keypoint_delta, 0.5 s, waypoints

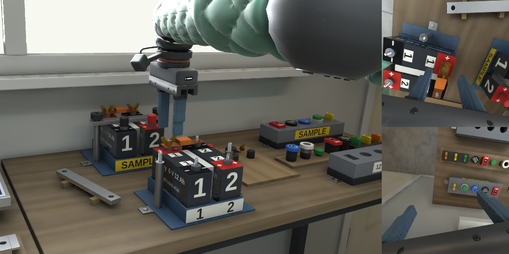R 524 56 1305, 0 100 0, -63 0 -78, 110. L -25 251 843, 0 100 1, -54 0 84, 46. Base. Camera 400, 2 29 96, 100 -6 0

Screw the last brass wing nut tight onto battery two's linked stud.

R500501501 L569517603466500459532499536 B500500500
